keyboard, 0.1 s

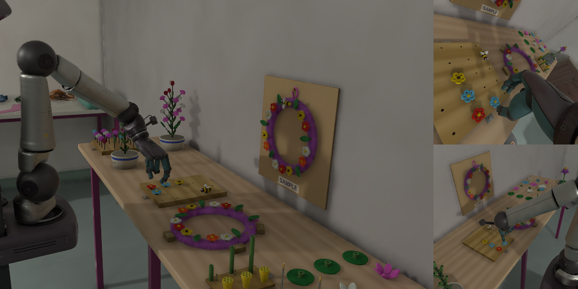R -184 474 1292, 1 100 0, 85 -1 -53, 38, tips 15 20 125, 24 73 126, 6 73 126, -10 40 66, -21 39 59. Base. Camera 557, 1 26 96, 100 -3 0

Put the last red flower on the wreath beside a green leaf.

> a6 f2 w9 q1 x1
